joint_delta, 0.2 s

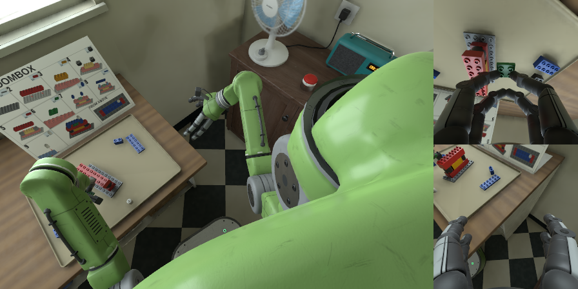R joints 24 -25 56 80 85 -120 64, 500 -193 912, 41 57 -71, 81 -58 0, 126, tips 18 -74 146, 18 74 147, -18 74 147, -18 -74 147. L joints -2 -15 28 114 113 138 67, 457 244 897, 31 23 -92, -56 83 2, 15, tips 18 14 147, 18 -17 147, -18 -4 146, -18 6 146. Torso joints 707. Base. Camera 86 -35 1534, 39 -25 -89, -54 -84 0

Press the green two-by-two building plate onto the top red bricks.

R501499500501501499500500t499501501i500500500m500500500r500500500 L475569512430485519486485t500485494i500523490m500520489r500481490 B500500500
